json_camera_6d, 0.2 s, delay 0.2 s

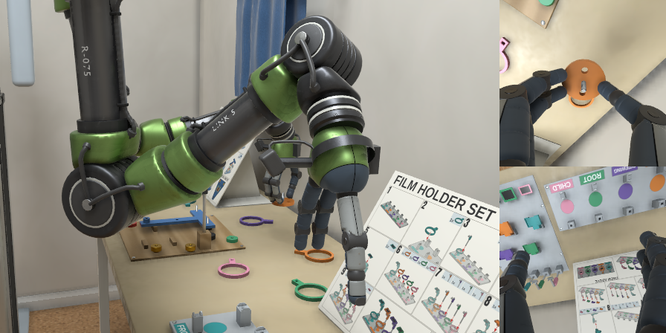R 91 107 609, -3 97 22, -22 -22 95, 126, tips 0 -75 146, 12 74 147, -12 74 147. L 83 69 1329, -2 98 21, 65 -14 75, 36, tips 0 27 145, 12 -27 147, -12 -26 147. Base. Camera 481, 3 -98 -22
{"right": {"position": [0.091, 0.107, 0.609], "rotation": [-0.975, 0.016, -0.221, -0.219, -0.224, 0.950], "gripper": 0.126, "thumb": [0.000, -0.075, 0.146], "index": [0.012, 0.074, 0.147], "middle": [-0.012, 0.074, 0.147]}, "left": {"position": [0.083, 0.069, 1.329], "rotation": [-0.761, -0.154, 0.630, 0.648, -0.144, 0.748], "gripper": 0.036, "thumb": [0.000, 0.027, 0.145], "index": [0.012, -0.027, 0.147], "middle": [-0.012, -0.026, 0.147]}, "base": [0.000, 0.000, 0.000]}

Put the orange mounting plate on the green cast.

{"right": {"position": [0.091, 0.107, 0.609], "rotation": [-0.975, 0.015, -0.221, -0.219, -0.223, 0.950], "gripper": 0.126, "thumb": [0.000, -0.075, 0.146], "index": [0.012, 0.074, 0.147], "middle": [-0.012, 0.074, 0.147]}, "left": {"position": [0.016, 0.017, 1.406], "rotation": [-0.883, -0.128, 0.452, 0.469, -0.180, 0.865], "gripper": 0.021, "thumb": [0.000, 0.019, 0.143], "index": [0.012, -0.021, 0.146], "middle": [-0.012, -0.020, 0.145]}, "base": [0.000, 0.000, 0.000]}
